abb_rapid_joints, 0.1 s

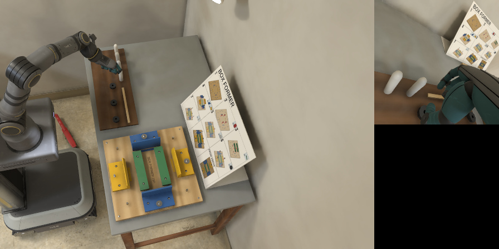R joints 3 22 49 106 -62 60 111, 465 210 96, 6 9 -99, 83 -55 0, 19, tips 14 17 90, 14 62 91, 6 37 62. Torso joints 432. Base. Camera 438 -763 1375, 20 44 -88, 96 -25 9
MoveAbsJ [3.1,21.5,48.5,106.4,-61.7,59.7,110.6], vmax, fine, tool0;
g_MoveTo 19.4;
Set_thumb [13.8,17.1,90.4];
Set_index [13.7,61.7,91.3];
Set_middle [5.6,36.6,61.8];
Set_torso [432.2];
Set_base [0.0,0.0,0.0];

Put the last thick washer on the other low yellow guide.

MoveAbsJ [-16.1,37.0,42.7,85.3,-62.8,82.7,131.6], vmax, fine, tool0;
g_MoveTo 19.6;
Set_thumb [14.3,17.2,90.9];
Set_index [13.5,61.7,91.2];
Set_middle [5.6,36.7,61.9];
